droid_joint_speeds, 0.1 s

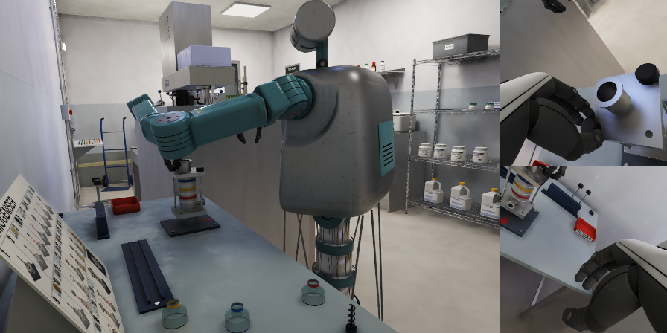R joints 96 55 -83 127 77 -63 31, 421 -129 257, 0 0 -100, 70 71 0, 38, tips 14 20 124, 24 73 125, 7 73 125. L joints 63 57 -47 95 101 -81 -48, 468 270 207, 0 1 -100, -20 98 1, 21, tips 21 -32 123, 24 -67 125, 5 -69 124. Torso joints 366. Base. Camera -372 1018 393, 56 -81 -18, -82 -57 -3

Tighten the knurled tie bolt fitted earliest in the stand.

[-0.01, 0.00, 0.00, -0.03, 0.01, 0.01, -0.03, 0.60, 0.000, 0.000, 0.000, 0.000, 0.000, 0.000, 0.000, 0.000, 0.000, -0.13, 0.36, -0.10, 0.92, -1.27, 0.64, 2.64, 0.76, -0.001, 0.047, 0.001, 0.000, 0.000, 0.000, 0.000, 0.055, 0.001, 0.000, 0.000, 0.000, 0.00]
